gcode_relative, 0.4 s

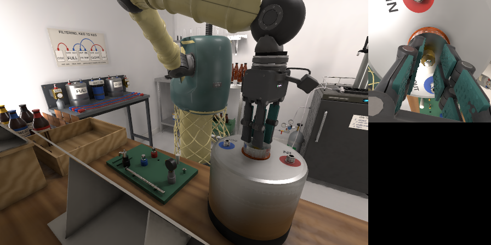R 856 -251 1044, 1 0 -100, 27 -96 0, 23. Camera 1137 -520 1219, -88 28 -38, 31 95 -1

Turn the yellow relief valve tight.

G91 G1 X-0.3 Y0.2 Z0.3 A0.0 B0.0 C-0.5 S7.4
